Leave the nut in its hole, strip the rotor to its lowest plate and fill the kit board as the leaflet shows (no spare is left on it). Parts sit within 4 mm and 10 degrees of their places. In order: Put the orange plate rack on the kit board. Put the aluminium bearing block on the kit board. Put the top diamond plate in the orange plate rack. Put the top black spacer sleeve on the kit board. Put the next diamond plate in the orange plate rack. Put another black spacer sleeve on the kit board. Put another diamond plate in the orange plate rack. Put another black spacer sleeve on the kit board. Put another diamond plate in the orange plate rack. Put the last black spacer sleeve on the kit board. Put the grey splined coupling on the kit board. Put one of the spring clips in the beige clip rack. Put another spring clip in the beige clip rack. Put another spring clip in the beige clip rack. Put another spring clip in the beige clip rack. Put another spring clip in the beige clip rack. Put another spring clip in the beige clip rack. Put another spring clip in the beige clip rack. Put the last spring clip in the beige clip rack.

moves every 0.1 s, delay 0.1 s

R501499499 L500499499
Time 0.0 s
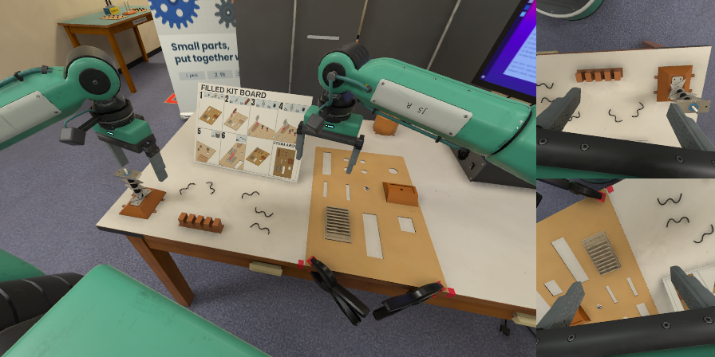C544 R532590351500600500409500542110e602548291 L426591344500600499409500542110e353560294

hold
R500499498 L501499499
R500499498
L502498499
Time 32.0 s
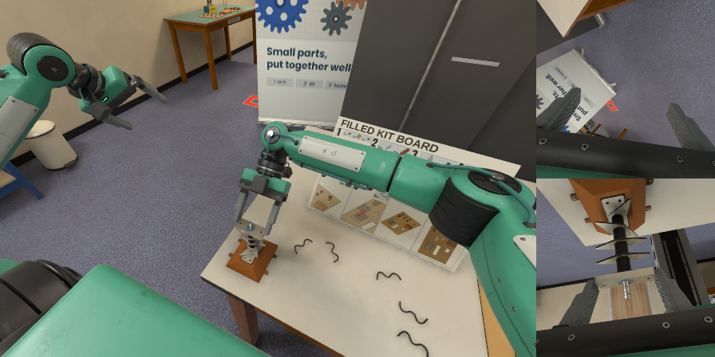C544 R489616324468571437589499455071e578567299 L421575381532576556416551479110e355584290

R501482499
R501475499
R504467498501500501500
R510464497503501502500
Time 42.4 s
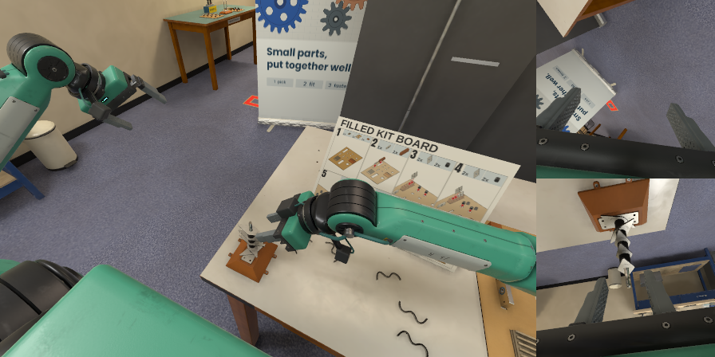C544 R497611320436571530457500410046e619586275 L421575382532576556416551479110e355584290

hold
hold
R499501500
R496504501
R492508502501501500500
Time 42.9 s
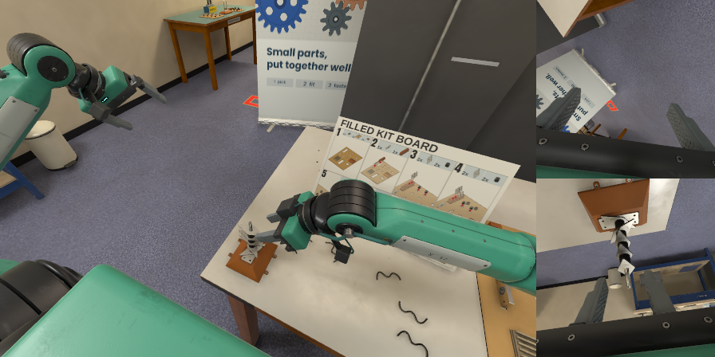C544 R496612321436571530457500410046e619587276 L421575382532576556416551479110e355584290

R490511503501502500500
R489511504
R489511504500501500500
R490511504
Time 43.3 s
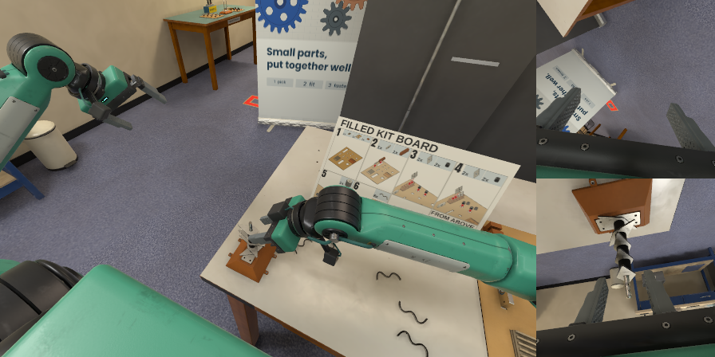C544 R492617323437571532455500411046e614590278 L421575382532576556416551479110e355584290

R491510503
R493507502
R496504501
hold
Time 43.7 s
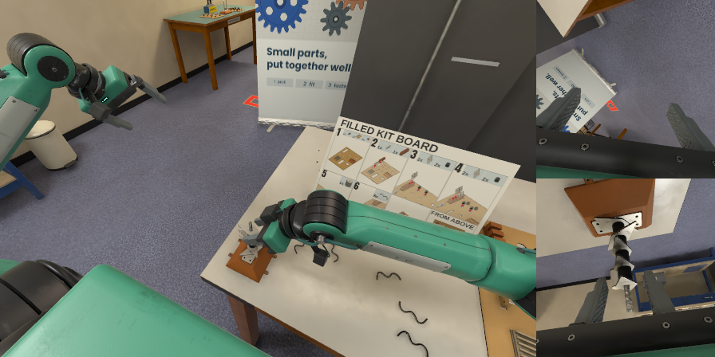C544 R489621324437571532455500411046e611593279 L421575382532576556416551479110e355584290

hold
R500499499500500500460
R500499499500500500460
R500499499500500500460
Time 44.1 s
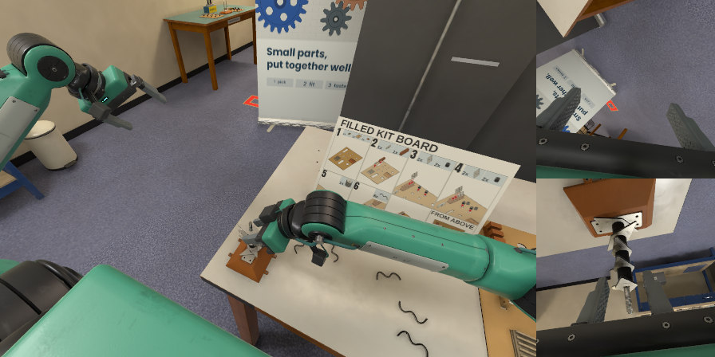C544 R488621324437571532455500411027e611593279 L421575382532576556416551479110e355584290

R501499499500500500473
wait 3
R500495498
R500490498
R500481499
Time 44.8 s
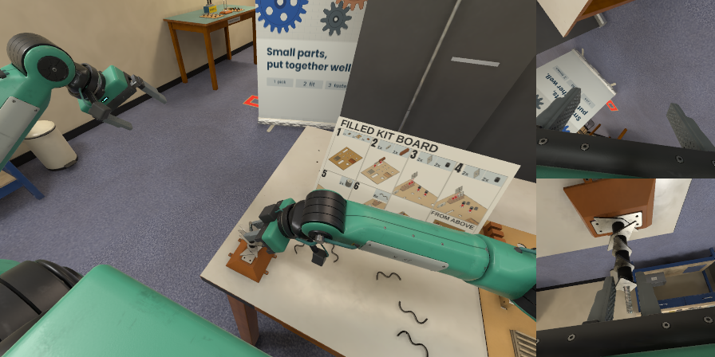C544 R489620324437571532455500411026e611592279 L421575382532576556416551479110e355584290

R501474499
R501467498
R502463498500501500500
R509466497497504501500
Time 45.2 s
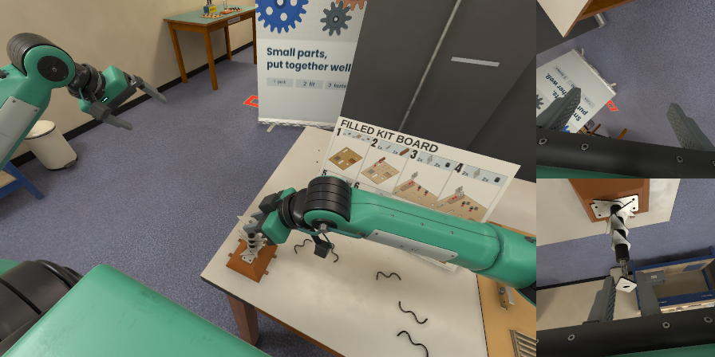C544 R489608324437571532455500411026e611584282 L421575382532576556416551479110e355584290

R519473494494509502500
R534482491489518503500
R547489488485525504500
R559495487482532506500
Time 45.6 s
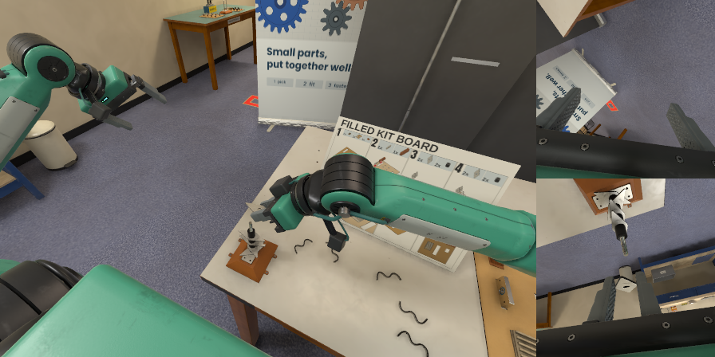C544 R499598322441573535439488422026e620580277 L421575382532576556416551479110e355584290

R567499487480538508500
R570501488480540509500
R571501489481541510500
R571501491482542511500
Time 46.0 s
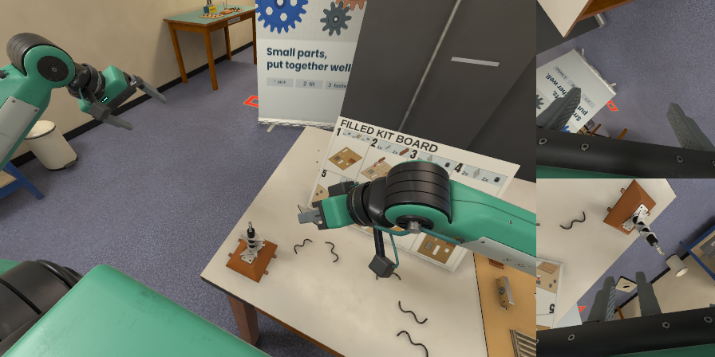C544 R527598317453577543412463471026e637581258 L421575382532576556416551479110e355584290

R571501492484543512500
R571501494486544513500
R571501496487545514500
R571500498489544515500
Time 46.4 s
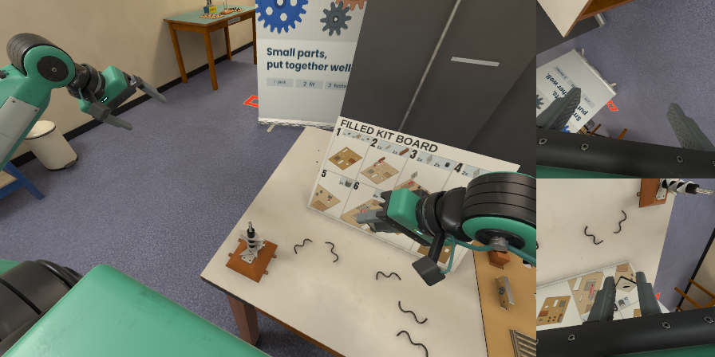C544 R556598315468580550423447536026e649581235 L421575382532576556416551479110e355584291

R571500500491544515500
R571500502493545516500
R570500504495546517500
R570499505497546518500
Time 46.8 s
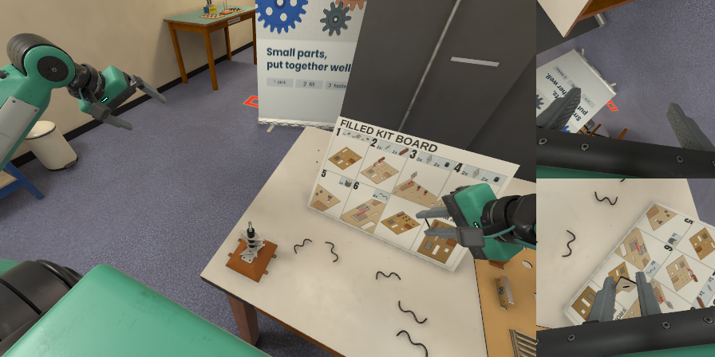C544 R586598315484581556476442578026e654580216 L420575382532576556416551479110e355584291

R570499507498546519500
R569499509500545520500
R569499510502546520500
R570499512504546520500
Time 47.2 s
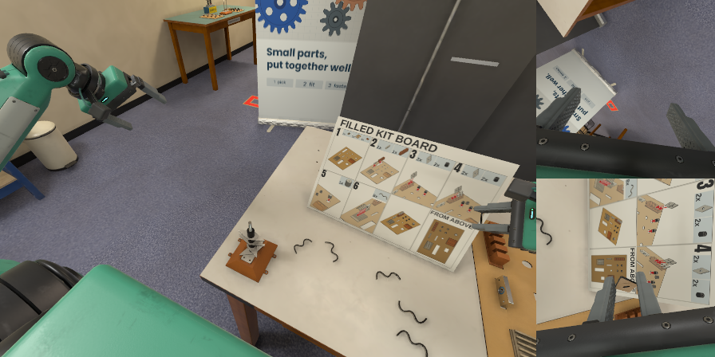C544 R615598319499580560545447572026e655579205 L420575382532576556416551479110e355584291

R568501514506545520500
R566508517509545521500
R563515521511545521500
R559526525512543521500
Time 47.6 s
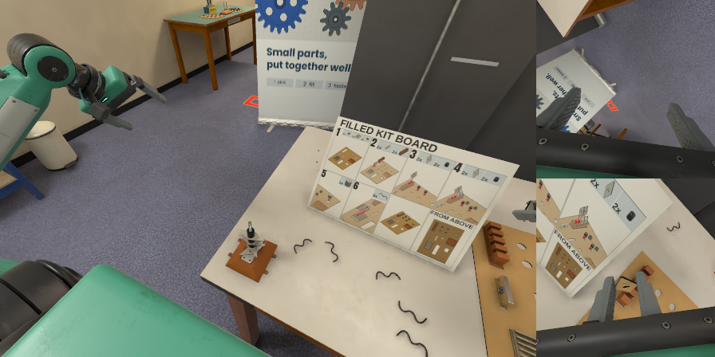C544 R644600325516577562591465520026e655582203 L420575382532576556416551479110e355584291

R552535527513540520500
R540542526512534517500e491526519
R526545523510526513500
R512541518507516508500
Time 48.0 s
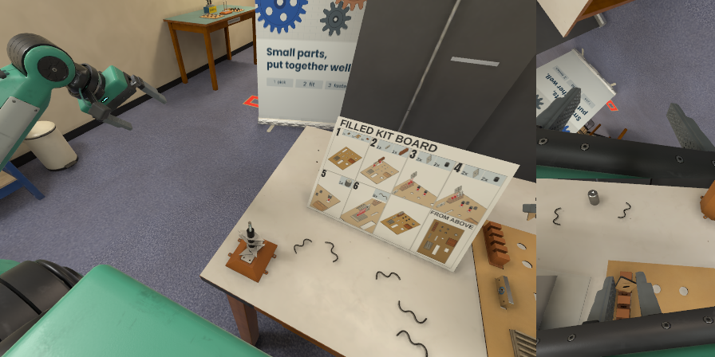C544 R664615336529572563593493465026e651592210 L420574382532576556416551479110e354584291

R501533512504508504500
R496523507
R496513504
R497506501
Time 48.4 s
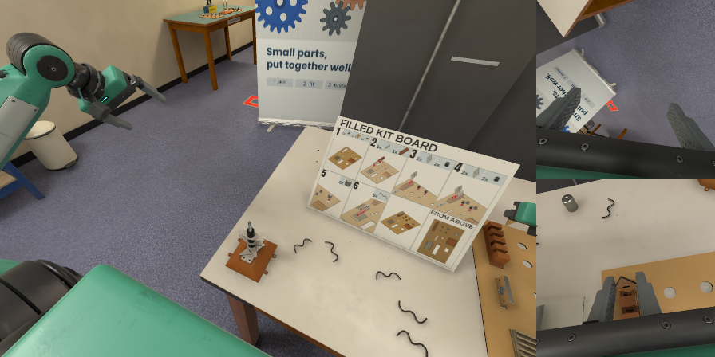C544 R666628341532571563589500455026e648598213 L420574382532576556416551479110e355584291

hold
hold
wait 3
R499499500
hold
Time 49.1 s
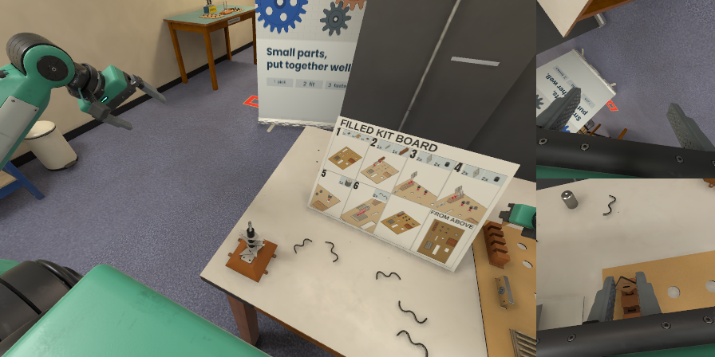C544 R665629341532571563589500455026e648599214 L420574382532576556416551479110e355584291

hold
hold
R500501499
R500504500
R500507501500501500500
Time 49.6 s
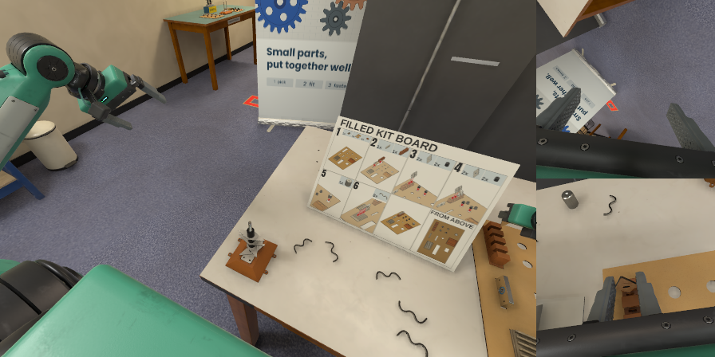C544 R665630341532571563589500455026e648599214 L420574382532576556416551479110e355584291

R500508501
R499509500
R499510499
R500509498
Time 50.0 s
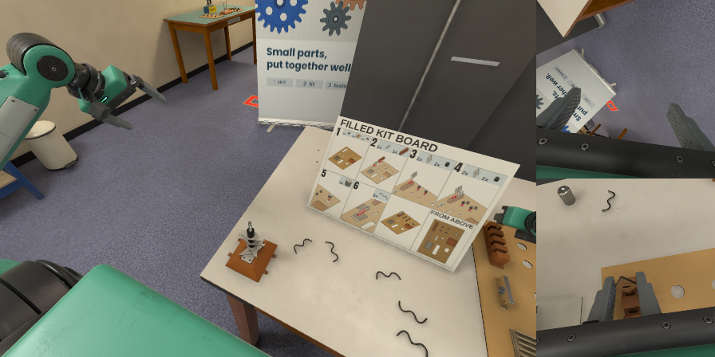C544 R665634342532571563589500454026e647601214 L420574382532576556416551479110e355584291

R501507498
R500505499
R500505499
R500503499
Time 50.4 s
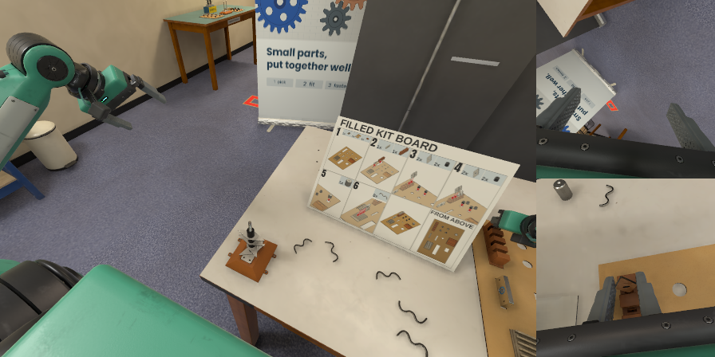C544 R665637342532571563589500454026e646602214 L420574382532576556416551479110e355584291

R500502499
hold
hold
hold
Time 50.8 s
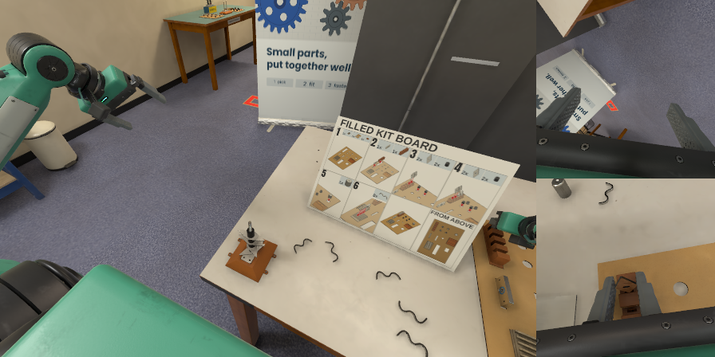C544 R665638342532571563589500454026e646602214 L420574382532576556416551479110e355584291

R500500499
R500501499
R500503499
R500505499
R500504499
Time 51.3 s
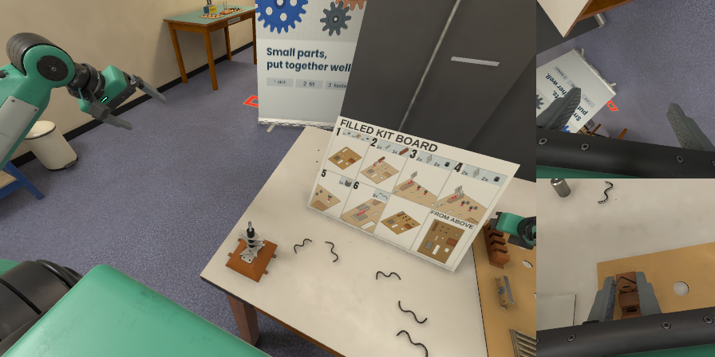C544 R665639342532571563589500454026e646603214 L420574382532576556416551479110e355584291

R500503499500500500514
hold
hold
hold
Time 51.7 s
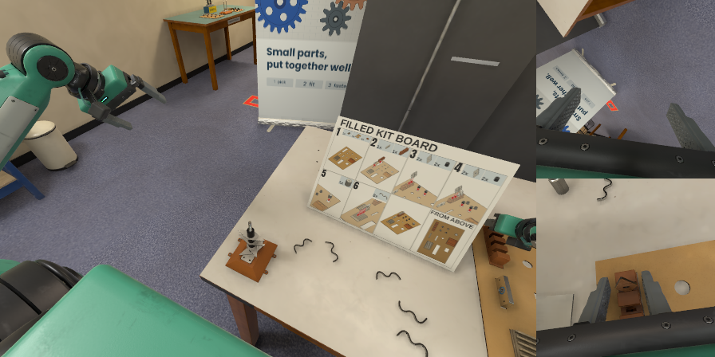C544 R665640342532571563589500454040e646603214 L420574382532576556416551479110e355584291

R500498499
R501495498
R501490497
R503483495
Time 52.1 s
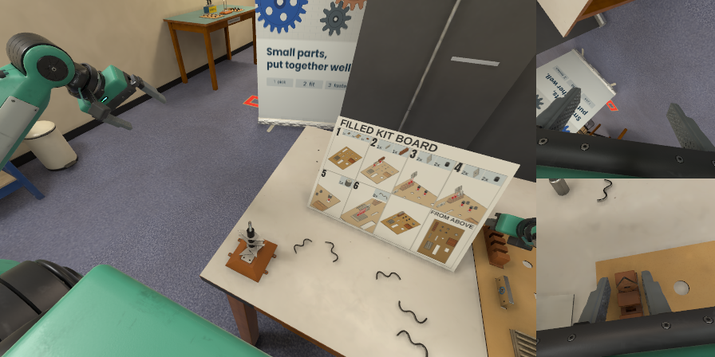C544 R665639341532571563589500454040e646602214 L420574382532576556416551479110e355584291

R504476493
R505468491
R506462491
R507460490
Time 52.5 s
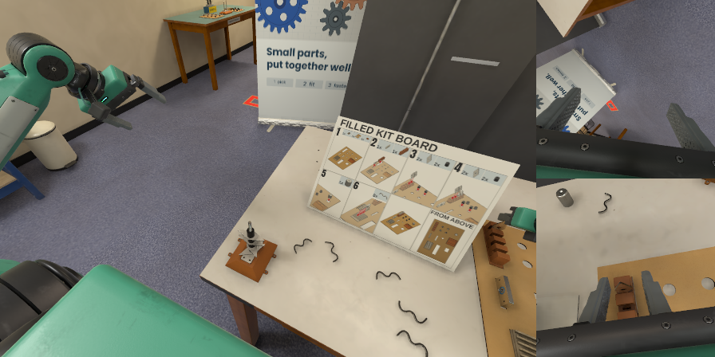C544 R667626338532571563589500454040e649597211 L420574382532576556416551479110e355584291

R505460489
R499460487498498500500
R490460484497495499500
R476465480494491498500e507480492
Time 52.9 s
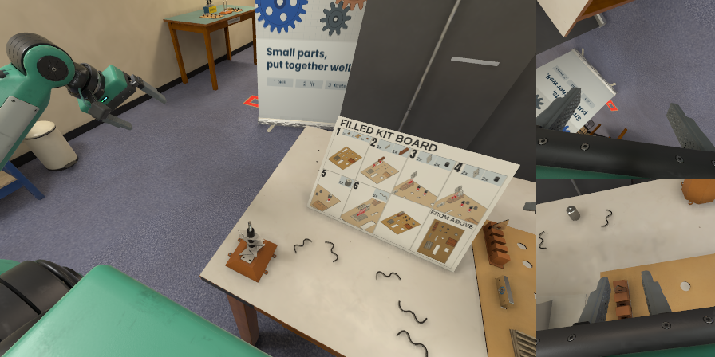C544 R667610333531572562590498457040e652590208 L420574382532576556416551479110e354584291

R463470477492487498500e506481493
R450477477489483497500e505484496
R441485477488481497497
R435493479488479498500
